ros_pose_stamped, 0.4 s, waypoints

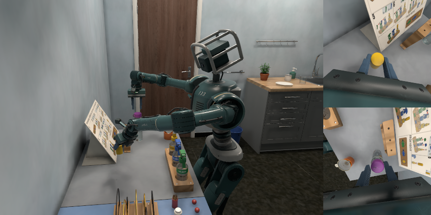R 461 -237 253, 1 1 -100, 100 0 1, 39. L 565 94 153, 43 -48 -77, -78 -62 -5, 34. Base. Camera 475 1206 753, -11 -94 -33, -99 12 1
right_pose: {position: {x: 0.4614, y: -0.2371, z: 0.2529}, orientation: {x: -0.709, y: -0.706, z: -0.007, w: 0.003}}
right_gripper: {position: 0.0387}
left_pose: {position: {x: 0.5648, y: 0.0940, z: 0.1528}, orientation: {x: 0.843, y: -0.417, z: 0.315, w: 0.126}}
left_gripper: {position: 0.0341}
base: {forward: 0.0000, left: 0.0000, turn_left: 0.000}

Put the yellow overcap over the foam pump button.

right_pose: {position: {x: 0.4611, y: -0.2364, z: 0.2527}, orientation: {x: -0.709, y: -0.706, z: -0.007, w: 0.006}}
left_pose: {position: {x: 0.4566, y: 0.0753, z: 0.2182}, orientation: {x: 0.734, y: -0.609, z: 0.231, w: 0.191}}
left_gripper: {position: 0.0311}
base: {forward: 0.0000, left: -0.0001, turn_left: 0.000}
